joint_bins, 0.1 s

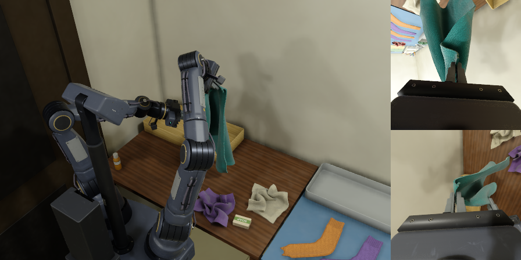R joints -33 13 14 58 -44 89 -59, 478 -119 550, 66 -1 -75, -75 0 -66, 4. L joints 64 -16 89 113 -124 -20 103, 441 -33 388, 65 -64 -41, 74 65 18, 3. Torso joints 493. Base. Camera -607 -828 1376, 62 47 -63, 57 -82 -5

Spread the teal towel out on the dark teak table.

126 128 129 128 128 131 130 4 119 129 113 124 116 114 131 0 128 128 128 128
